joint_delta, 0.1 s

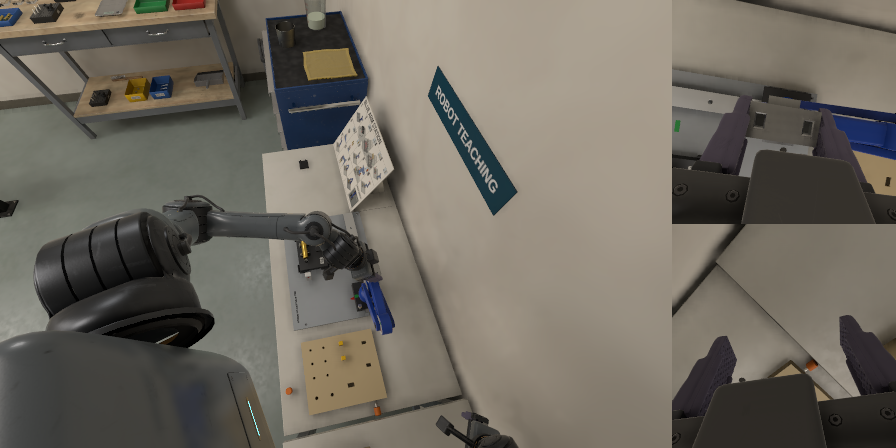R joints -7 9 -17 105 22 -94 46, 391 -221 971, 6 -7 -100, -77 -64 0, 94. L joints -6 44 -22 115 -40 -50 64, 420 239 1017, 48 -16 -86, -31 -95 0, 55. Torso joints 667. Base. Head 61 61. Camera 191 57 1782, 23 42 -88, 88 -48 0

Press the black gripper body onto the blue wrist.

L500499499501502499499515 B500500500 E500500
